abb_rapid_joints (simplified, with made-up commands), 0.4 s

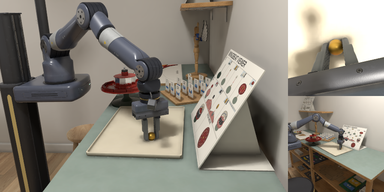R joints 41 75 40 0 65 -158, 540 -419 18, 0 0 -100, -89 -45 0, 26. Torso joints 585. Base. Camera 627 -1249 398, -12 95 -28, 99 11 -5
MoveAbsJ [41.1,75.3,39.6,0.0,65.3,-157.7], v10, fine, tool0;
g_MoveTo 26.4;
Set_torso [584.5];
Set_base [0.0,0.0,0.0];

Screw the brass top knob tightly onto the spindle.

MoveAbsJ [40.7,72.1,42.9,0.0,65.3,-157.7], v40, fine, tool0;
g_MoveTo 0.0;
Set_base [-0.1,-0.1,0.0];
